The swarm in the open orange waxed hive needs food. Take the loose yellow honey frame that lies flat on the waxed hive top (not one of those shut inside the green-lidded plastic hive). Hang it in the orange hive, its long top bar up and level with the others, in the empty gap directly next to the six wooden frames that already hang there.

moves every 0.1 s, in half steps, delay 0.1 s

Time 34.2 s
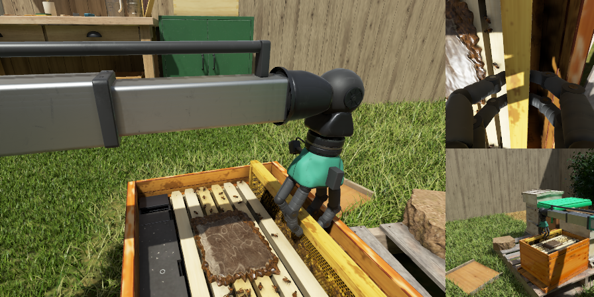C525 R538583350490599497595510531020t519481644i518517646m482516646r482481646e520521345

R499510498e501522502
R500526500e500530500
R500534500e500538500
R500532500e500540500
R500520500e502534499
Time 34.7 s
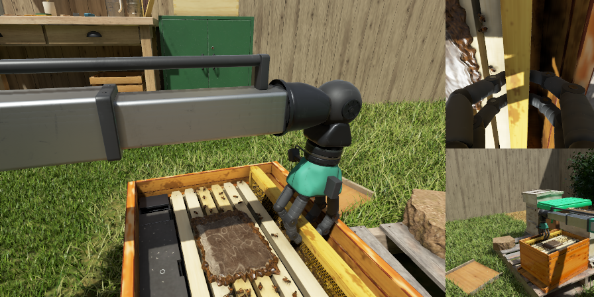C525 R538588350490599497595510531020t519481644i518517646m482516646r482481646e520527345

Re500518500
Re500510500
Re500508500
Re500510500
Re500510500
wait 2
Rt500523489i500462477m500462477r500540477
Rt500517492i500469483m500469483r500533483
Rt500514495i500473487m500473487r500528487
Rt500512496i500477489m500477489r500525489
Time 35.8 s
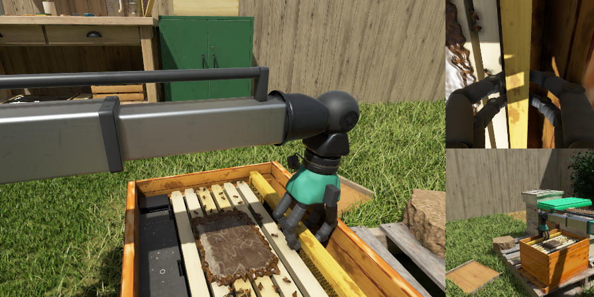C525 R538591350490599497595510531020t519481645i518517646m482516646r482481646e520530345

Rt500510496i500479491m500479491r500523490
Rt500509496i500481492m500481492r500521491
Rt500509497i500483493m500482493r500520492
Rt500508497m500483493r500519493
Ri500483493m500483493r500518493
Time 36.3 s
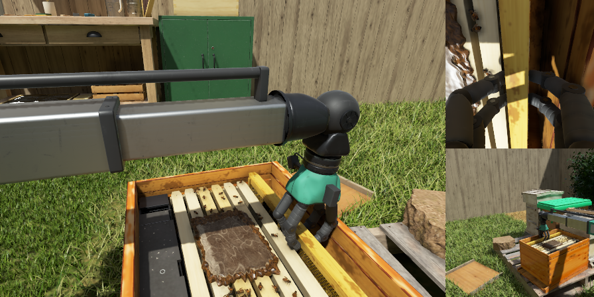C525 R538591350490599497595510531022t519480645i518518646m482517646r482480647e520530345

Rt500507497i500484493m500483493r500517493
Rt500506499i500486495r500515495
R497510500t500501501i500490497m500489497r500514495e497510500
Rt500499501i500491497m500491497r500513495
R500500500r500513496e500496500
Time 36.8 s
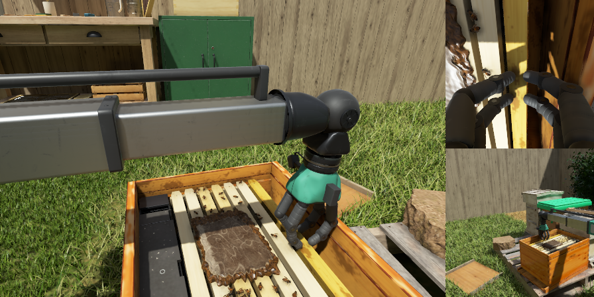C525 R538591350491600497595510530010t519487643i518512644m482512644r482482646e521530345

R503506500500500500500i500492498
R500506500
Rr500515496
hold
R500492500t500499501i500494499m500493499r500514497
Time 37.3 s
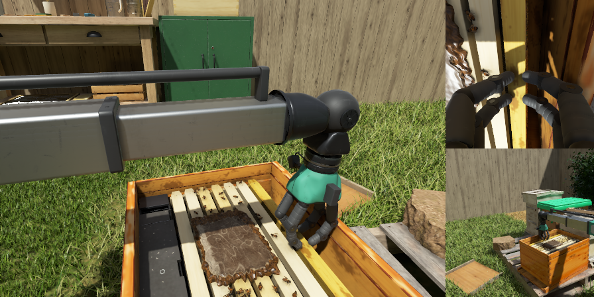C525 R539591350490599497595510530009t519486643i518511644m482511644r482481646e521530345

R500482500m500494499
R499478498i500495499r500513496e498478497
R500468500t500502500i500496499m500495499r500508498e500472497
R500502500500500500500t500503500i500497500m500496499r500504499e500496500
Ri500497500r500504499e500516500
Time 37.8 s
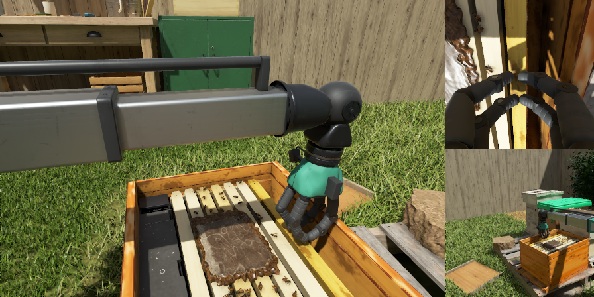C525 R539586350490599497595510530005t519485644i518506643m482506643r482492643e521525345

Rt500503500i500497500m500495499r500505499
Rr500506499
Rt500502499i500497499m500494498
Rt500503499i500497499m500493498r500507498
Rt500497502i500505503m500503502r500498502
R497500500502500496500t500490503i500519504m500516502r500485502
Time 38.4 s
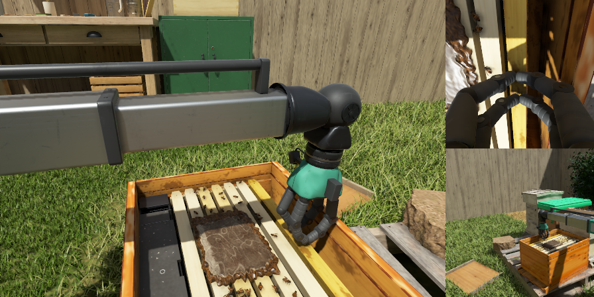C525 R539589350490599497595510530000t519489644i518502643m482505645r482493645e521527345

R493502498505500486500t500482502i500527503m500524501r500477501
R488502497507500480500t500476500i500530501m500529500r500472500
R485500497508500474500t500474500i500529500m500529500r500471500
R485496497508500471500t500476500i500527500m500527500r500474500
R484492495510502470500t500484500m500518500
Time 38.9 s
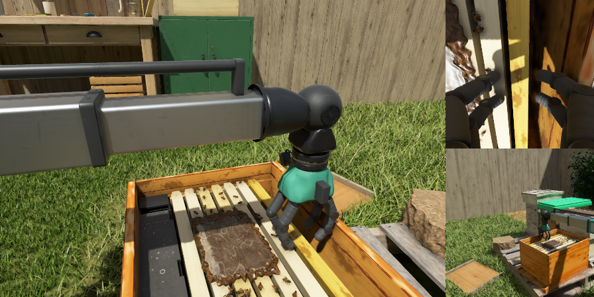C525 R537589349505600501595495530056t519463647i518535647m482535647r482465647e510527342

R482488493510502467500
R480482493512500466500
R480478493512500466500t500495500r500497500
R481472495512500466500
R484470495510500467500t500499500
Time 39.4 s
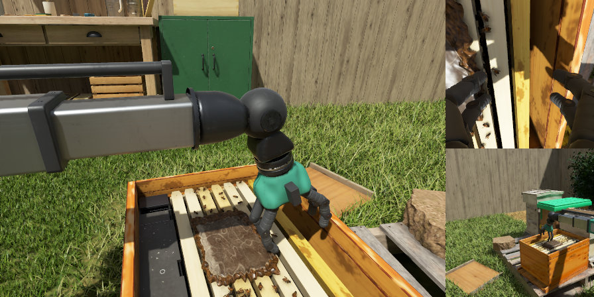C525 R533585348535593511589463527090t519447647i518553647m482553647r482448647e487527335

R484468495509500468500
R486468495507500472500t500501500
R488472497507500477500
R492480499506500485500
R496490498502500493500
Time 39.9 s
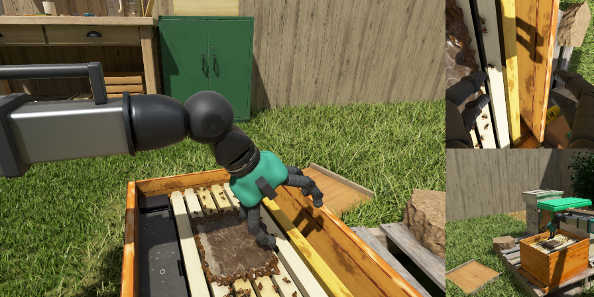C525 R529576347559579518575438523090t519447647i518553647m482553647r482447647e469527329

hold
hold
R500498500
R500490500e500492500
R500476500e498478501
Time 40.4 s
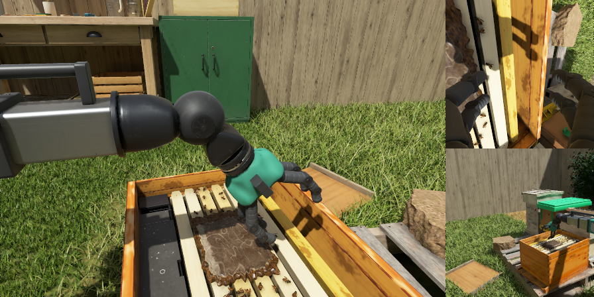C525 R529574347561577519573436522090t519447647i518553647m482553647r482447647e467527329

R500462500e498464501
R500450500e494458499
R500442500e492456499
R500444500e492458499
R500448500e497458500
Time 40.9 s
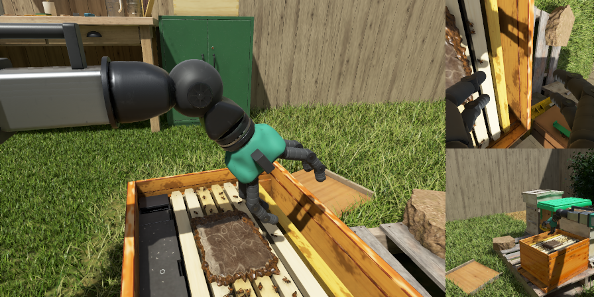C525 R529562347563576519572434522090t519447647i518553647m482553647r482447647e467517329

R500450500e498458501
R500456500e501458502
R500468500e505462504
R500484500
hold
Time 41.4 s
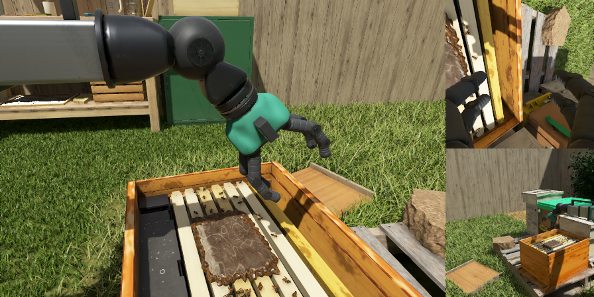C525 R529552347561577519574436522090t519447647i518553647m482553647r482447647e467505329

hold
hold
hold
hold
hold
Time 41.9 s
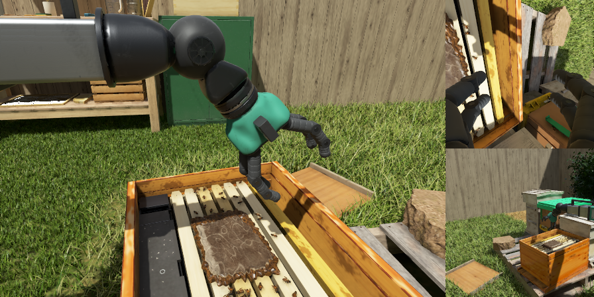C525 R529552347561577519574436522090t519447647i518553647m482553647r482447647e467505329

hold
hold
hold
hold
hold
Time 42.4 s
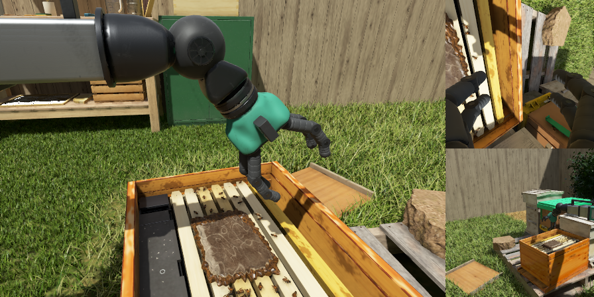C525 R529552347561577519574436522090t519447647i518553647m482553647r482447647e467505329

done
